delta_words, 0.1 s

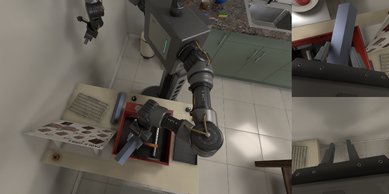R -386 762 808, -54 84 5, 10 0 100, 33. L -29 816 119, -35 83 -44, -79 -1 62, 56. Base. Camera 1027, 4 90 44, 100 -5 0

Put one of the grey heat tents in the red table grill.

R down 1 away 1 tipaway 0 L left 10 down 14 away 37 ccw 15 tipright 1 close 10 B500500500
